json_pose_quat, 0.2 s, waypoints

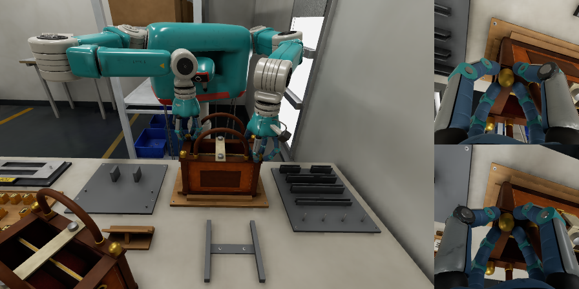R 380 -162 992, 0 0 -100, 78 63 0, 25, tips 0 -19 123, 20 0 123, 0 19 123, -19 0 123. L 553 -8 991, 0 0 -100, 63 -78 0, 26, tips 0 19 123, 20 0 123, 0 -20 123, -20 0 123. Base. Camera 928 -299 1306, -78 34 -53, 39 92 3
{"right": {"position": [0.380, -0.162, 0.992], "rotation": [0.001, -0.430, -0.903, -0.001], "gripper": 0.025, "thumb": [0.000, -0.019, 0.123], "index": [0.020, 0.000, 0.123], "middle": [0.000, 0.019, 0.123], "ring": [-0.019, 0.000, 0.123]}, "left": {"position": [0.553, -0.008, 0.991], "rotation": [0.002, 0.942, 0.335, -0.002], "gripper": 0.026, "thumb": [0.000, 0.019, 0.123], "index": [0.020, 0.000, 0.123], "middle": [0.000, -0.020, 0.123], "ring": [-0.020, 0.000, 0.123]}, "base": [0.000, 0.000, 0.000]}

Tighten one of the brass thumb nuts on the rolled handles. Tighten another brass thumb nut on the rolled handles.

{"right": {"thumb": [0.000, -0.018, 0.123], "index": [0.018, 0.000, 0.123], "middle": [0.000, 0.017, 0.123], "ring": [-0.017, 0.000, 0.123]}, "left": {"position": [0.554, -0.007, 0.991], "rotation": [0.002, 0.942, 0.334, -0.001], "gripper": 0.025, "thumb": [0.000, 0.017, 0.123], "index": [0.018, 0.000, 0.123], "middle": [0.000, -0.018, 0.123], "ring": [-0.017, 0.000, 0.123]}}
